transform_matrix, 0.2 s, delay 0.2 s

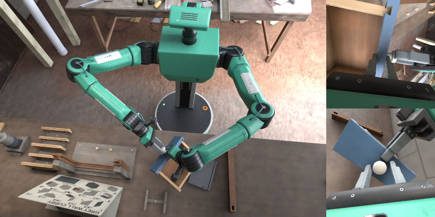R 617 -86 290, 42 72 -56, 76 6 64, 44. L 639 -43 289, -28 -49 -83, -41 -72 56, 18. Base. Camera 899 13 1269, -46 -11 -88, -13 99 -5
right matrix: -0.497 0.762 0.415 0.617 0.696 0.064 0.715 -0.086 0.518 0.645 -0.562 0.290; gripper: 0.044
left matrix: 0.867 -0.412 -0.281 0.639 -0.499 -0.717 -0.487 -0.043 -0.001 0.562 -0.827 0.289; gripper: 0.018
base: 0.000 0.000 0.000

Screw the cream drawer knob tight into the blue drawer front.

right matrix: -0.911 0.053 0.409 0.617 0.358 0.596 0.719 -0.085 -0.206 0.801 -0.562 0.290
left matrix: 0.867 -0.413 -0.280 0.640 -0.499 -0.718 -0.485 -0.043 -0.001 0.560 -0.829 0.291; gripper: 0.000
